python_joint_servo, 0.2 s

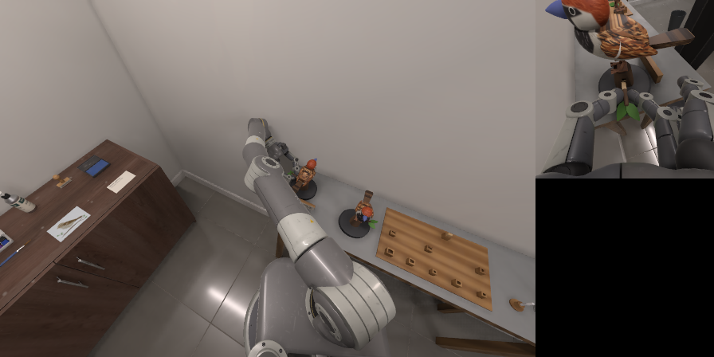R joints -36 94 -58 36 -102 -140 106, 612 76 916, -53 -66 -54, -72 68 -12, 4, tips 0 -14 176, 30 95 177, 0 13 179, -30 97 176. Torso joints 860. Base. Camera 12 162 1719, 57 4 -82, 7 -100 0
arm.servo_j([-0.628, 1.647, -1.009, 0.626, -1.773, -2.449, 1.850])
arm.gripper.move(0.004)
arm.move_thumb(0.000, -0.014, 0.176)
arm.move_index(0.030, 0.095, 0.177)
arm.move_middle(0.000, 0.013, 0.179)
arm.move_ring(-0.030, 0.097, 0.176)
torso.move(0.860)
base.move(0.000, 0.000, 0.000)

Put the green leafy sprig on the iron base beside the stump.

arm.servo_j([-0.650, 1.649, -1.029, 0.670, -1.791, -2.409, 1.793])
arm.gripper.move(0.000)
arm.move_thumb(0.000, -0.007, 0.174)
arm.move_middle(0.000, 0.003, 0.175)
